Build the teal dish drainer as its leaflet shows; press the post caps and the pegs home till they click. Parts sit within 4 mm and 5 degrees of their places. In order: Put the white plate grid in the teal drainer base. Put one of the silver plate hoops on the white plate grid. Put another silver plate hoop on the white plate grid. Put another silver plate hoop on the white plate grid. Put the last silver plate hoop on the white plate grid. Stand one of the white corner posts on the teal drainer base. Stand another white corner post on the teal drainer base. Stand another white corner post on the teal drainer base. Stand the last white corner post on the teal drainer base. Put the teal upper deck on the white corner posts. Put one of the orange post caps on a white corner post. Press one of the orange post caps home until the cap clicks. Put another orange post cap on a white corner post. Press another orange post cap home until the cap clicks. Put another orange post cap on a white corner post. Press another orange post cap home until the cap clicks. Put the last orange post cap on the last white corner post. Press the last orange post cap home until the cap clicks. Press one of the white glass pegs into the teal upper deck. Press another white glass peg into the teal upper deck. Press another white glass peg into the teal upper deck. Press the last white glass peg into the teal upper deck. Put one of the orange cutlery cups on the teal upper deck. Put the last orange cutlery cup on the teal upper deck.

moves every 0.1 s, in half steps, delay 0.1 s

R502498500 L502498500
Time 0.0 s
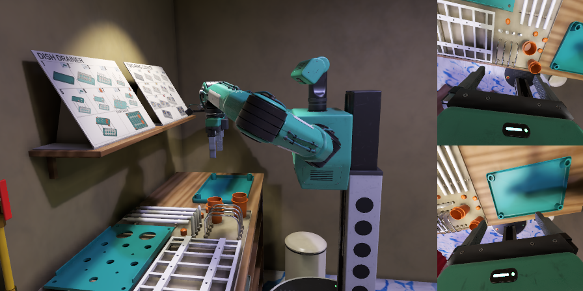C511 R499563615500600500520500598110e542522697 L498559520500600500519500598110e527519433

hold
R506496502
R510494502502498500500e508484500
R516490502502496500500e514468498 L504498502
R520486502504494500500e518458496
R524484506504494500500e524450494
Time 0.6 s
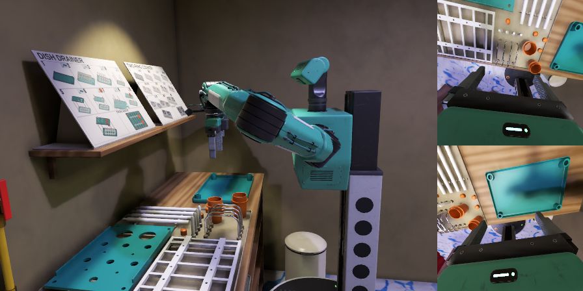C511 R500563616500600501519499598110e544519697 L498559520500600500519500598110e527519433

R526482508504494500500e534442496
R530480510504494498500e540436494
R534478514504494498500e546432492
R536478516504496498500e554430492
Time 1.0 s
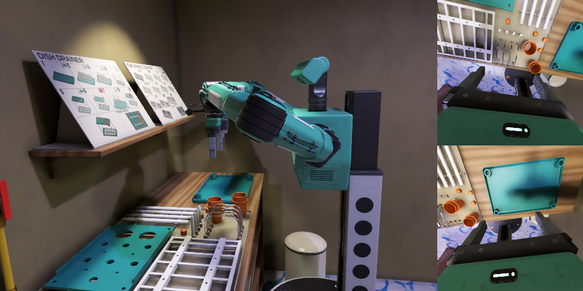C511 R505559617501600504514496599110e551507696 L498559520500600500519500598110e527519433

R536476518e560432490
R536476520502500498500e566434488
R536476522500502498500e568438488
R536476522498504500500e570444490
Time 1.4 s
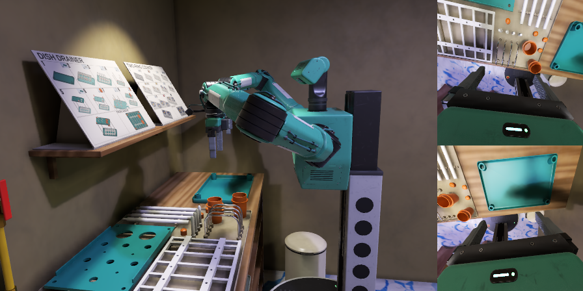C511 R512555620502600506512494599110e564493694 L498559520500600500519500598110e527519433

R534476520498506502500e570452490
R532478520496506502500e568458488
R530480518496504500500e562466490
R526482516496504502500e554472492
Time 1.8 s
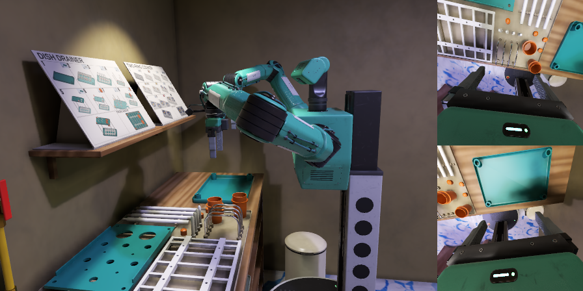C511 R519550625501600504516496599110e579482692 L498559520500600500519500598110e527519433

R520486512496504502500e546480492
R516488510496504502500e536484492
R512492508496504502500e524490494
R508494504e512494498
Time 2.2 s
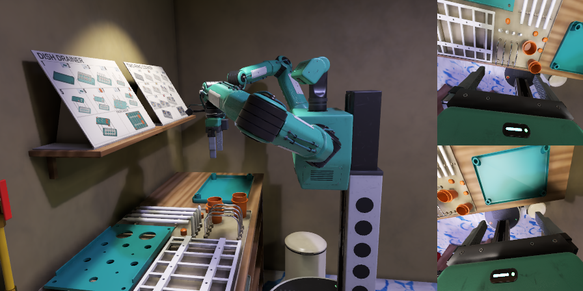C511 R523547627500600501518499598110e590477691 L498559520500600500519500598110e527519433

Re502498498
hold
hold
hold
hold
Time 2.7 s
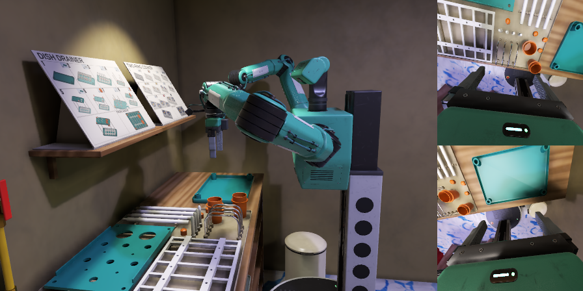C511 R524546628500600500520500598110e592476691 L498559520500600500519500598110e526519433

hold
R504498502
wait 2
R504498500
B499500496
B495499487
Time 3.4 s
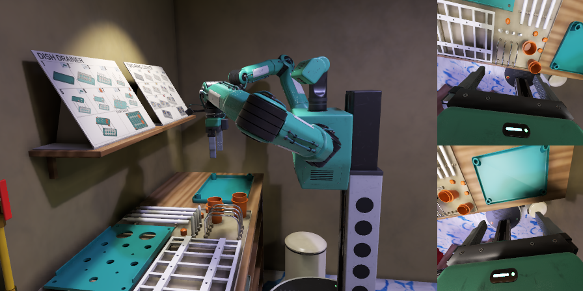C511 R524546628500600500520500598110e592476691 L498559520500600500519500598110e526519433

B491499474
B486499461
B482498449
B478498439
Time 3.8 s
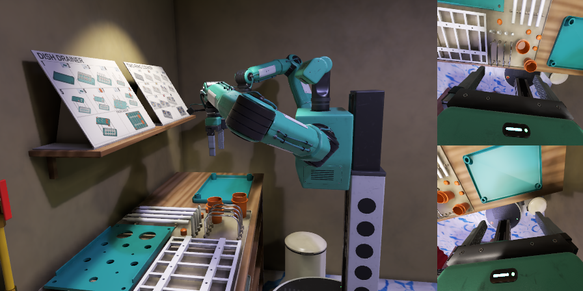C511 R534546635500600500528500596110e605476692 L499559530500600500528500596110e521519439

B476498431
B474498425
B472498422
B472498421
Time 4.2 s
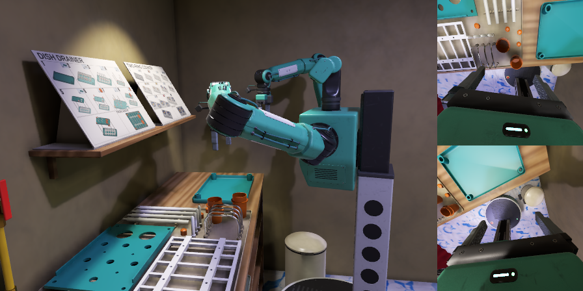C511 R561546648500600500547500588110e639476690 L504559553500600500547500588110e508519458

B473498423
B474498426
B476498433
B480498442
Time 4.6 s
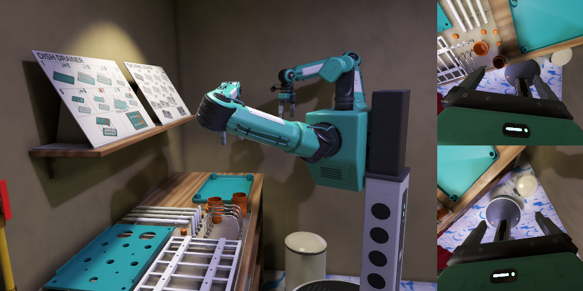C511 R592546656500600500565500576110e678476679 L516559575500600500565500576110e498519482

B483499452
B487499463
B492499477
B497499490
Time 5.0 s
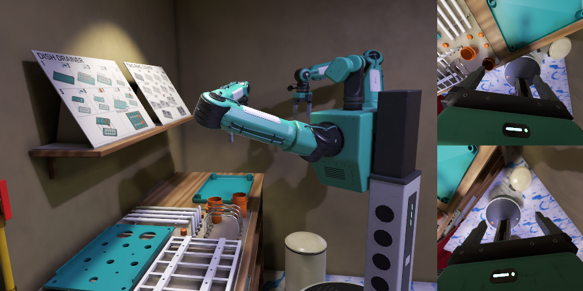C511 R611546657500600500575500567110e701476667 L525559587500600500574500567110e495519499

hold
hold
hold
hold
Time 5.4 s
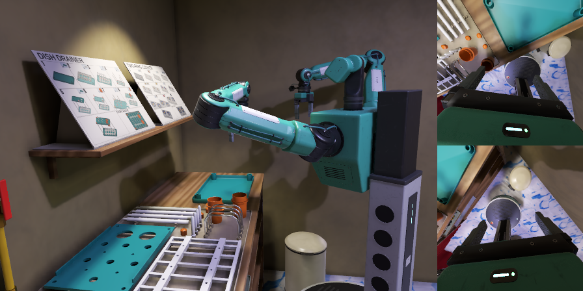C511 R611546658500600500575500566110e704476666 L525559588500600500575500566110e495519501

hold
hold
hold
R502498499 L502498499
R502488499e498490501 L502488499e500490503
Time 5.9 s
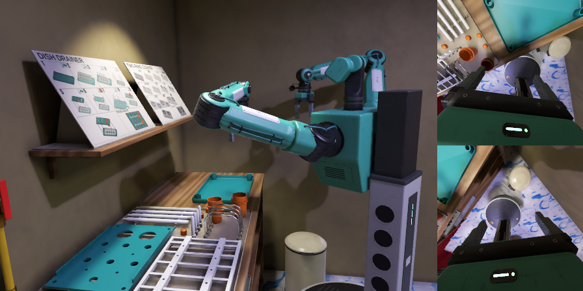C511 R612546658500600500575500566110e704476666 L525559588500600500575500566110e495519501

R503472498e498474501 L503472498e500474503
R503456498e498460501 L504456499e500460503
R503450498e498456501 L503450498e500454503
R503452500e497456502 L502452499e500456503
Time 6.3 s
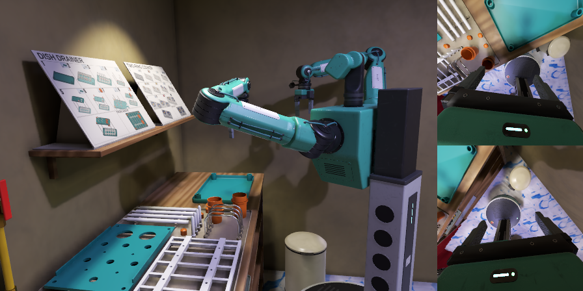C511 R612541657500600500575500566110e704472666 L525554588500600500575500566110e495514501

R503462500e495458504 L502462499e498458501
R502480499e495472504 L502478499e498474501
R502494499
hold
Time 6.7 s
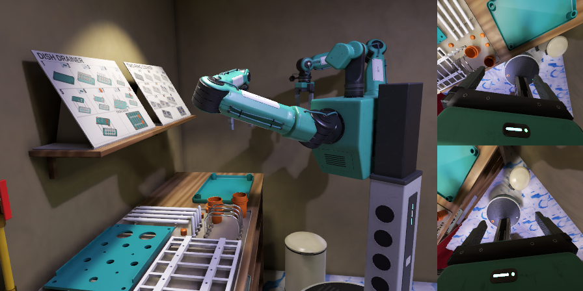C511 R612533657500600500575500566110e704463666 L525546588500600500575500566110e495506501

hold
L503496500
hold
E512496
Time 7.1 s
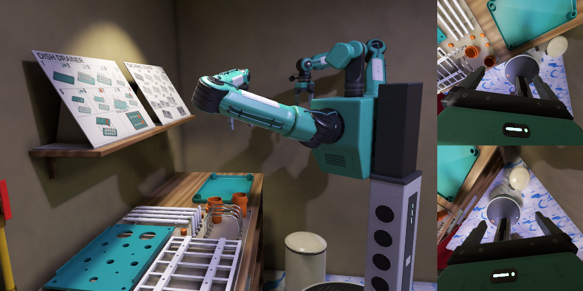C511 R612533658500600500575500566110e704464666 L525546588500600500575500566110e495506501

E538488
E569478
E590472
E589472
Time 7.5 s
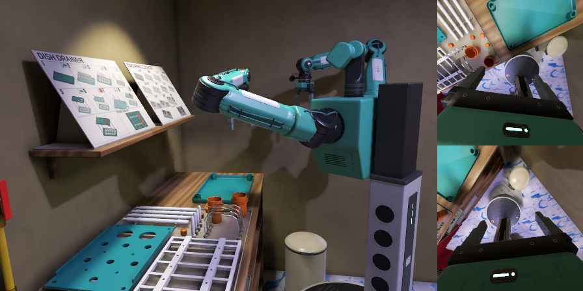C511 R612533658500600500575500566110e704464666 L525546588500600500575500566110e495506501

E566479
hold
hold
hold
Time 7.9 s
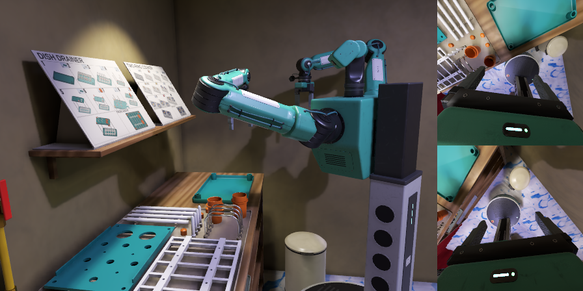C511 R612533658500600500575500566110e704464666 L525546588500600500575500566110e495506501

hold
hold
hold
L496510478500498500500
L485522454500494500500
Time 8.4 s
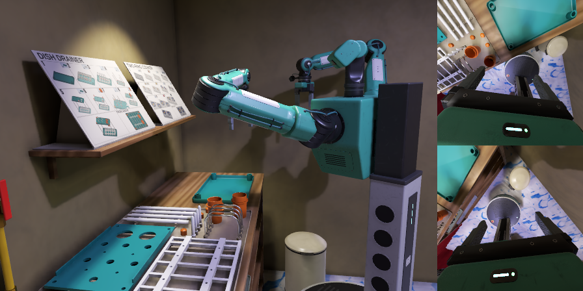C511 R612533658500600500575500566110e704464666 L525546588500600500575500566110e495506501

L475534427500490500500
L468542411500488500486
L466548403500486500500
L466548403500486500482
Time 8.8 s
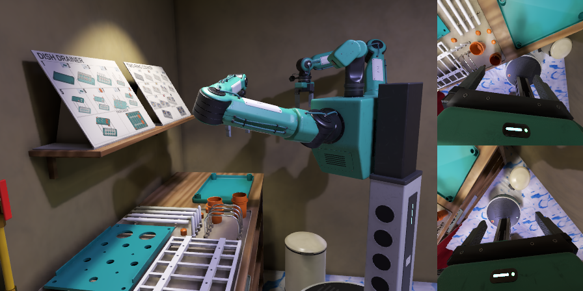C511 R612533658500600500575500566110e704464666 L520553575500600500571500571100e496517487

L466548403500486500500
L466548403498486500487
L466548403498486502500
L466548403498486502486
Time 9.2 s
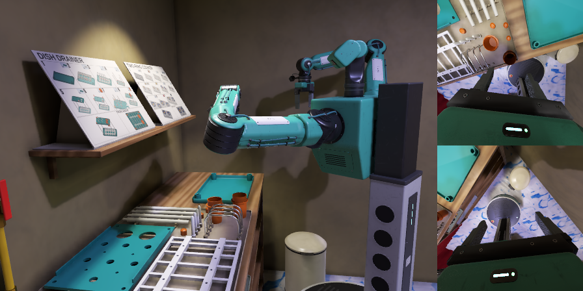C511 R611533657500600500575500566110e704464666 L512563554501600501563499578069e505535465

L466548403498486500500e573586426
L466548403498486500486e577578437
L464548403500486500500e587554435
L466550403498486500491e593520434
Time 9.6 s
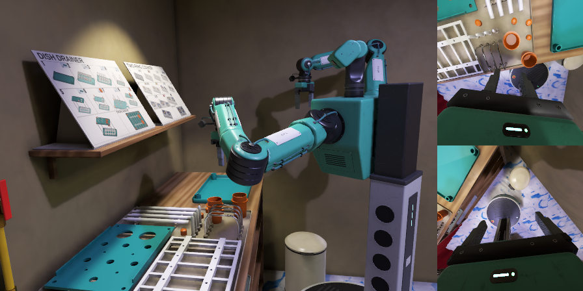C511 R611533657500600500575500566110e704464666 L504574534500600501555499584041e521553449

L466548403498486500500e592496439
L466546403498486502500e592476442
L466548401498486502500e586464452
L466546401498486502500e574472464
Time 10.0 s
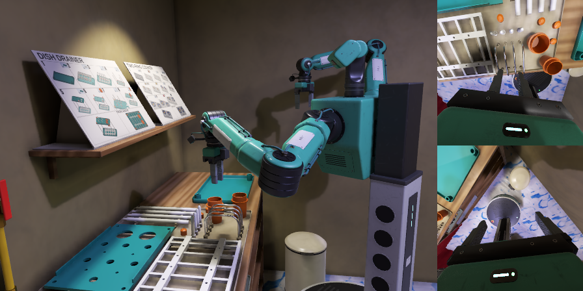C511 R612533657500600500575500566110e704464666 L496585514501600501546499589032e541554436

L464548403498486502500e564490473
L464548403500486502500e552506483
L466548403500486500500e544506487
L466546403500486500500e537508490
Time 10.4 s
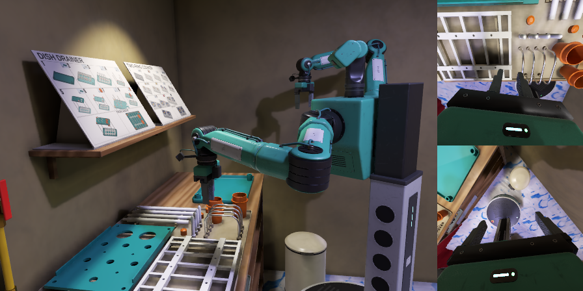C511 R611533657500600500575500566110e704464666 L488596494500600500537500593032e555551429

L466548405498486500500e529506492
L469548406498486502500e522506496
L470542414498488502500e516506497
L475534428500490502500e510504498
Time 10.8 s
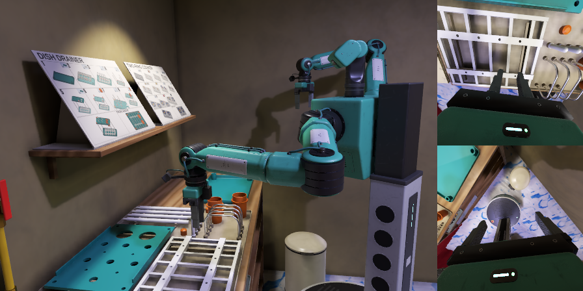C511 R611533657500600500575500566110e704464666 L481606474500600500527500596032e562552428

L484524450500492500500e502504500
L492512469e500502500
L495504487498498500500
L499500494
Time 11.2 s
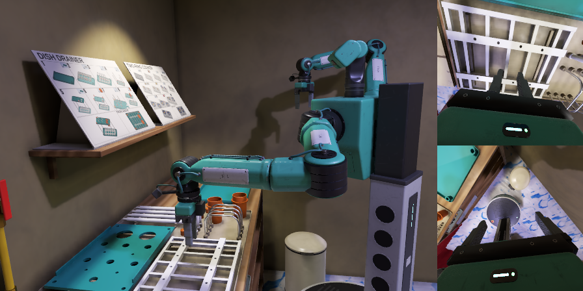C511 R611533657500600500575500566110e704464666 L476612462500600501521499598032e563553428

hold
L502498500
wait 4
L504496501
hold
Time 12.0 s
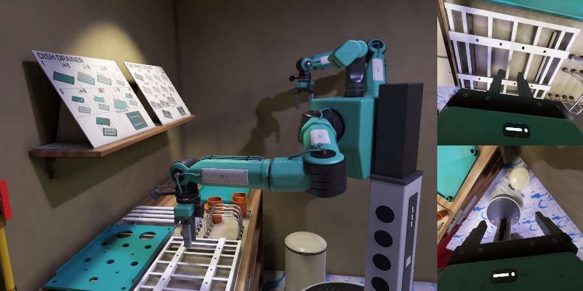C511 R611533657500600500575500566110e704464666 L476613461500600500521500598032e562553428

L504496499
L504496499
hold
L504500499
L507514496502498502500
L509528494
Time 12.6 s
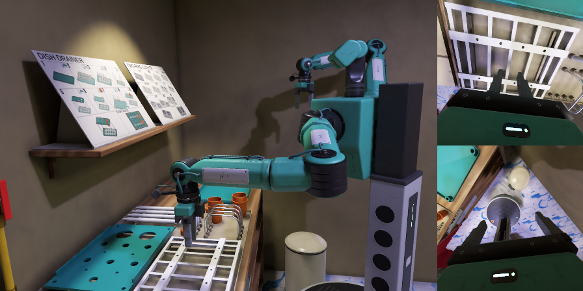C511 R611533657500600500575500566110e704464666 L476612461500600500521500598032e563553428

L511536494
L507536496500498500500e502514502
L506536499
L502536500
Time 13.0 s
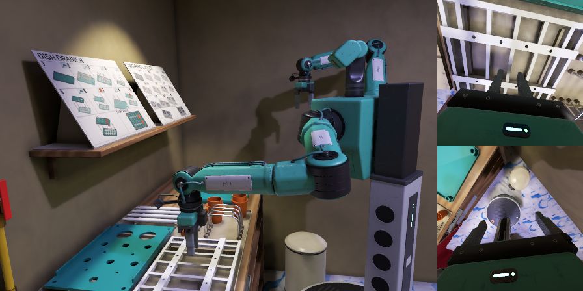C511 R611533657500600500575500566110e704464666 L478619460500600501520499598032e564555427

L502536500
L502534500500500502500
L504530499
L504522499
